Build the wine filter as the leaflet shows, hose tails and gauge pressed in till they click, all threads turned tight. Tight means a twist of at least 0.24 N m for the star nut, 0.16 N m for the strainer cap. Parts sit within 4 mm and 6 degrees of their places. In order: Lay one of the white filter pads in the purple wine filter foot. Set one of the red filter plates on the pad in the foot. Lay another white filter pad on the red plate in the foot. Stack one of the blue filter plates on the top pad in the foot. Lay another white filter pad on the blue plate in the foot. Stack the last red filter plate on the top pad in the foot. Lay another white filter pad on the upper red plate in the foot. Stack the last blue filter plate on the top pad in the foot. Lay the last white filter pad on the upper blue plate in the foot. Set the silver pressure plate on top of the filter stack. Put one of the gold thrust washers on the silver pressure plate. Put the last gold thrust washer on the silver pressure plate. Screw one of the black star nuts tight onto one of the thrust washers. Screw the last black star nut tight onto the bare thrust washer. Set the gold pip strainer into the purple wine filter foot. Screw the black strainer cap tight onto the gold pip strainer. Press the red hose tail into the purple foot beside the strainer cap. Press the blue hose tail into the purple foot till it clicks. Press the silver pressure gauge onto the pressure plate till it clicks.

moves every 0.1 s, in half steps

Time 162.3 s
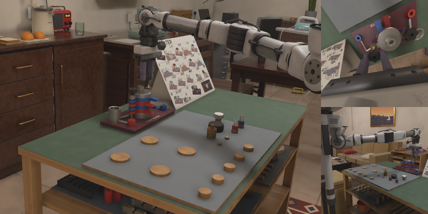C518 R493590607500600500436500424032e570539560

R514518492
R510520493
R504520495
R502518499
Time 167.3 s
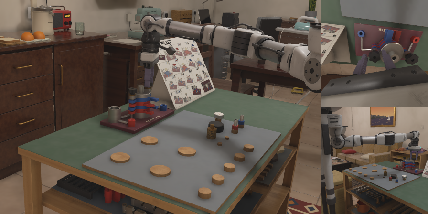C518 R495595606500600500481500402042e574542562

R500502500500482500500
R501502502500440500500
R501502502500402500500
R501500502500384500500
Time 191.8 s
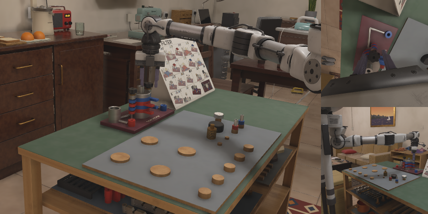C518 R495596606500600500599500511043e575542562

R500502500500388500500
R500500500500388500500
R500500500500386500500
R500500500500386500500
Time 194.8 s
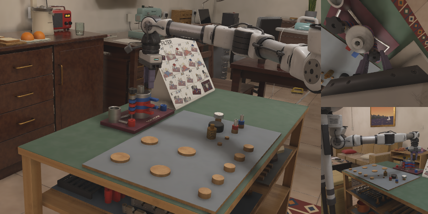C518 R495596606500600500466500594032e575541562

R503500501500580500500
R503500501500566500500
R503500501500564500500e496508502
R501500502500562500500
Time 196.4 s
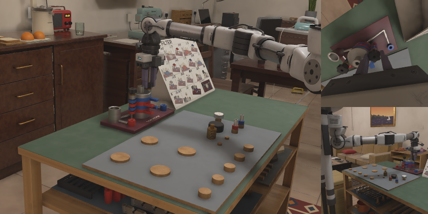C518 R495596605500600500569500572032e575542562

R501500502500520500500
R502500504500522500500
R502500504500522500500
R502500504500522500500
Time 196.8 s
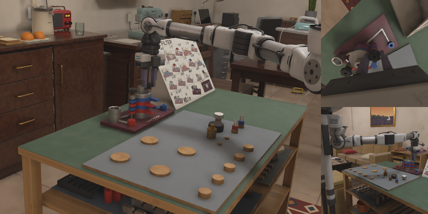C518 R495596605500600500578500562032e575542562

R502500504500522500500
R502500504500522500500
R502500504500522500500
R502500504500522500500
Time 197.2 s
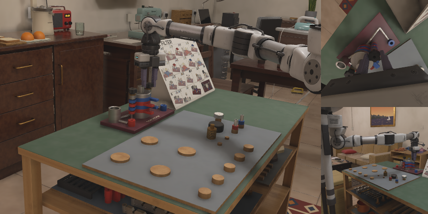C518 R495596605500600500586500551032e575542562

R502500504500522500500
R502500504500522500500
R502500504500522500500
R502500504500522500500
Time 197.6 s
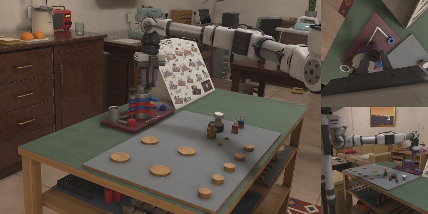C518 R495596605500600500592500539032e574542562

R502500504500522500500
R502500504500522500500
R502500504500522500500
R502500504500522500500
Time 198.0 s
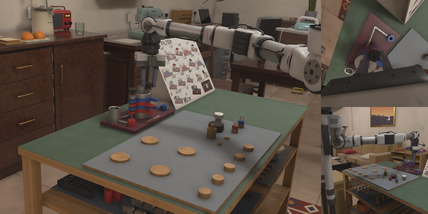C518 R495596605500600500597500526032e574542562

R502500504500522500500
R500500500500494500500
hold
hold
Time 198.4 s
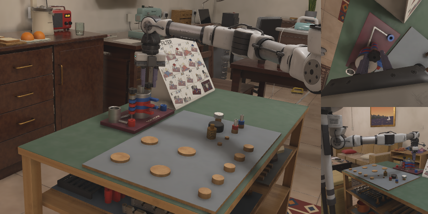C518 R495596605500600500597500525032e574542562

hold
hold
R500500500500506500500
R500500500502514499500
R500500500502518499500
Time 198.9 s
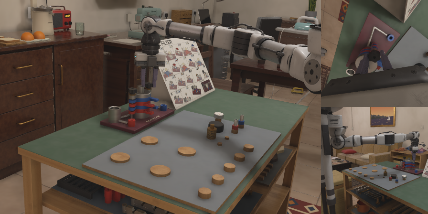C518 R495596605500600500598500522032e574542562

R502500499500514500500
R500500500500510500500
hold
R500500500
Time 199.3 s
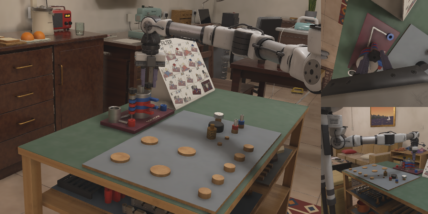C518 R495596605500600500598500517032e574542562

hold
hold
R500500500500504500510
hold
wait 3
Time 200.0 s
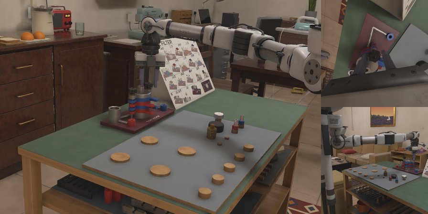C518 R495596605500600500599500516042e575542562

hold
hold
hold
R500490500
R499476498
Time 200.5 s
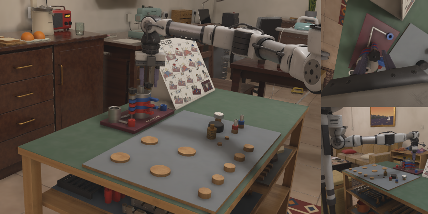C518 R495595605500600500599500516042e574542562

R494456489500498500500
R488444477500494500503
R473452453500486500500
R460470431500478500500
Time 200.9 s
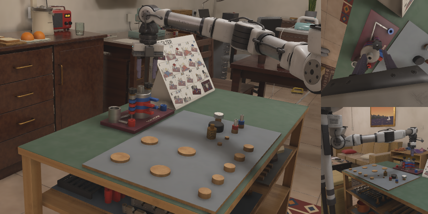C518 R491586599500600500598500522045e574537561

R452496415500474500500
R453516416499476498500
R462536434499480498500
R473546453500486500500
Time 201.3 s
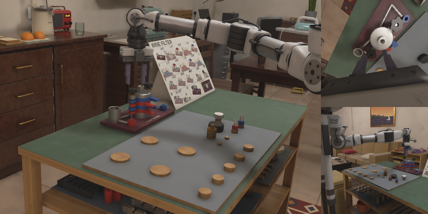C518 R483590584500600500593499537045e570538559

R488544477
R495536491
R500522500
R501514502
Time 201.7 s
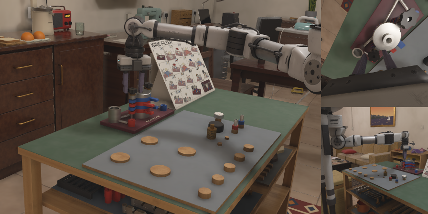C518 R482596582500600500592500538045e570542560

hold
hold
hold
R500500500500500500460
R500500500500500500460
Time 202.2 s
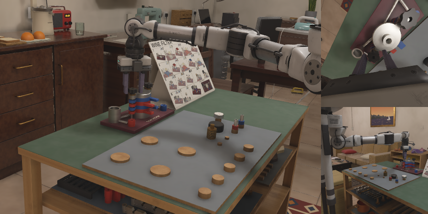C518 R482597582500600500592500538043e570542560

R500500500500500500460
R500500500500500500464
hold
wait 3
R503500501500514500500
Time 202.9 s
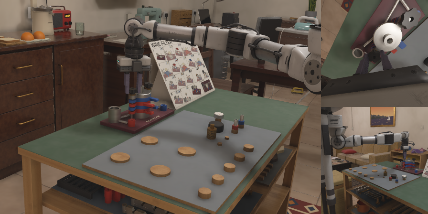C518 R482597582500600500592500538032e570542560

R503500501500526500500
R503500501500528500500
R503500501499522498500
hold
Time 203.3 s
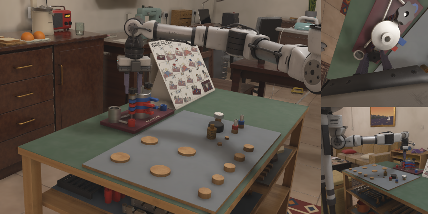C518 R481597582500600500597500525032e570542560

R503500501500508500500
hold
hold
R500500500500500500500
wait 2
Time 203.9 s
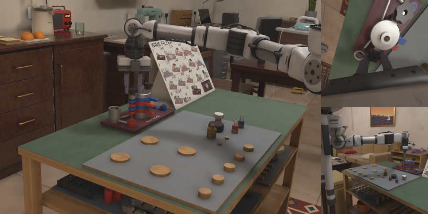C518 R481597582500600500597500523032e570542560

hold
R500500500
hold
hold
hold
R500500500500500500510
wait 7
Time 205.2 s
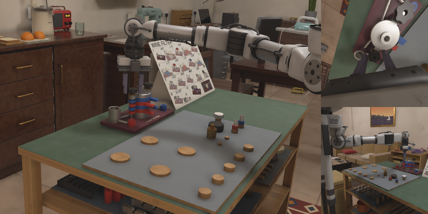C518 R481597582500600500597500523042e570542560

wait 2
R503488501500502500500
R506474499
R515452494499502498500
R532440487499500498486
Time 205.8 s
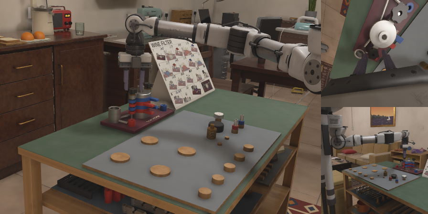C518 R483592582500600500597500522042e571540560

R564452472
R596480459500498500500
R614508450
R617526448
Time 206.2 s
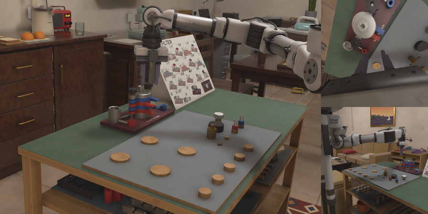C518 R499586575499600501597500523030e589537566

R618536445497498499500
R619538447e614526509
R617538448499498498500e612528501
R617538448499498498500
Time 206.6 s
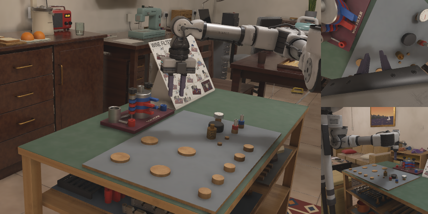C518 R523593564499600501597500524028e613541568

R617538448
R616536449497498499500
R601536455497496499500
R582534463
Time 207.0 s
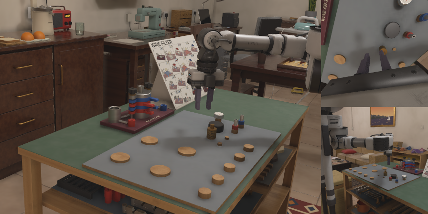C518 R545600555499600501597501526028e635545564

R551534477
R526532488499500498500
R507524496
R502514499
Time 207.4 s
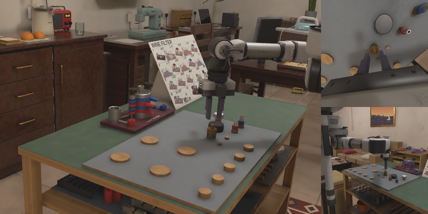C518 R552606551500600500596500526028e642548562

R500506500
hold
hold
hold
hold
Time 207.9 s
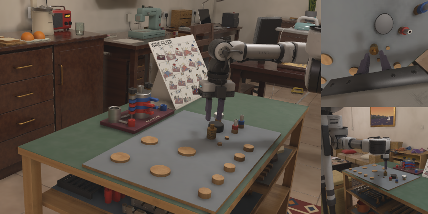C518 R552607551500600500596500526028e642548562

R499512498
R496522497e498516501
R496528497e496524500
R500526500e499520498
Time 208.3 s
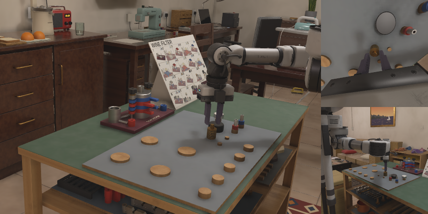C518 R551611551500600500596500526028e641551562

R502518499e502506499
Re502504499
hold
R500500500500500500483
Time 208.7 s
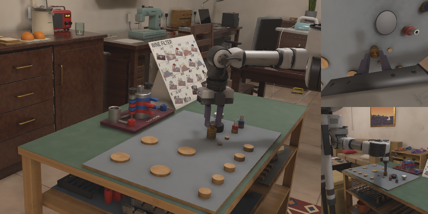C518 R551612551500600500596500526028e642552562

hold
hold
hold
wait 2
R498486501
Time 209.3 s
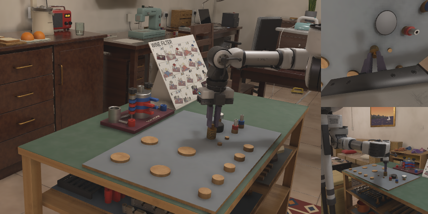C518 R551612551500600500596500526013e642552562

R496468502
R482444505
R462428509
R425430520
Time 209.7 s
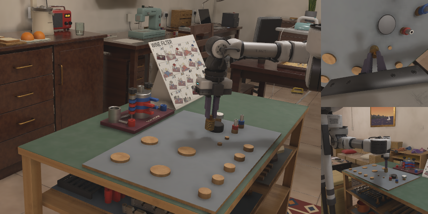C518 R548603552500600500596500526013e638547563

R393446528
R370468534
R363484537
R362490538
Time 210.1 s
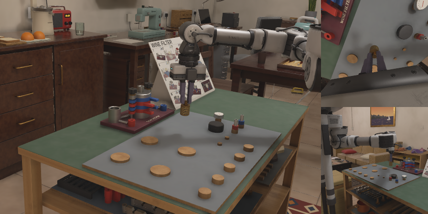C518 R525595558501600500596499526013e614542568

R362492538
R361492537
R362492538
R362492538
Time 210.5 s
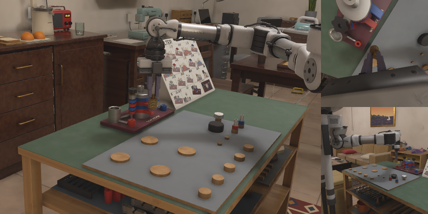C518 R497593565501600499596499526013e587540566

R363494537
R375496533
R392502531
R426512524
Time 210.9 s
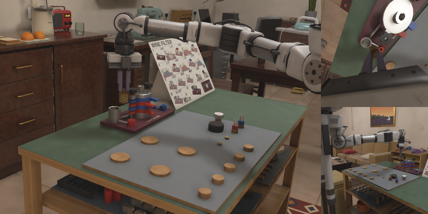C518 R472592572501600499596499526013e560539554

R460524515
R486524508
R496516505501502502500
hold
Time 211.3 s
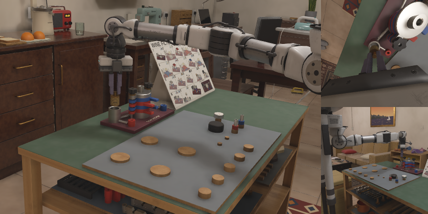C518 R467596573501600500597499526013e554541550

R501502502501500502500
hold
R500502500
hold
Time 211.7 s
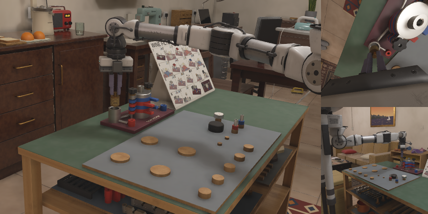C518 R467596574500600500597500526013e554541550

hold
hold
R499506503
R498514505
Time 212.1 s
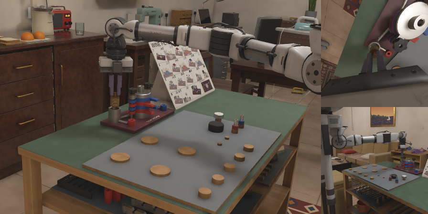C518 R467597574500600500597500526013e554541550

R500524504
R501528502
R501536502
R500544500
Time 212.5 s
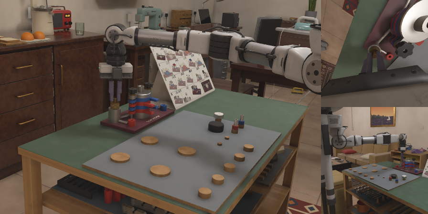C518 R467603574500600500597500526013e554544550

R500540500
R500526500500500500513
R500510500
hold
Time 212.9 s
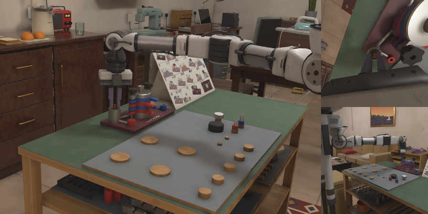C518 R467608574500600500597500526021e554547550

R500500500
hold
hold
R500488500
R500472500
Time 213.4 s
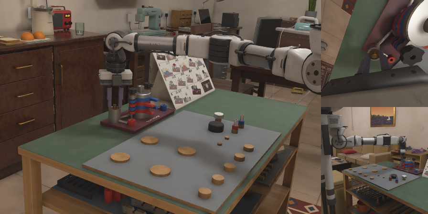C518 R467608574500600500597500526026e554547550

R500442500
R504418498500498500500
R509390500500494500500
R520376498500488500540
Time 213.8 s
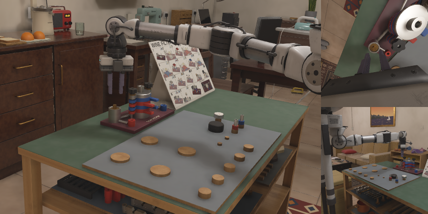C518 R467593574500600500596500528026e555539551

R539378497500474500540e537446519
R564400497499458498540e563458532
R596454496499438498540e597488554
R618508495499424498540e627510563
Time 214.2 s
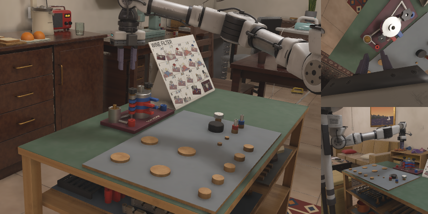C518 R479573574500600500585500552040e567530557

R630544496499416498528e641530560
R631550495499414498500
R631550495499414498500
R633552494499414498500
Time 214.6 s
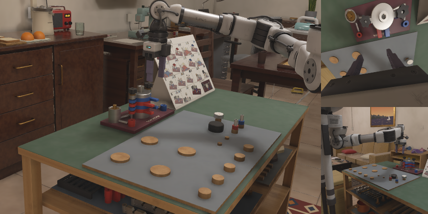C518 R505581573500600501542499591068e595536567

R631552495497416499500
R630552493496414497500
R630550493496414497500
R630550493499414498500
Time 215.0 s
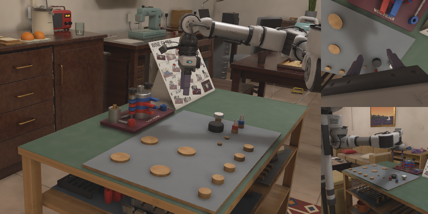C518 R531591572500600500485500599068e621543567

R626550493499420498500
R614552493497426499500
R591556496497440499500
R566562496499456498500e566542471
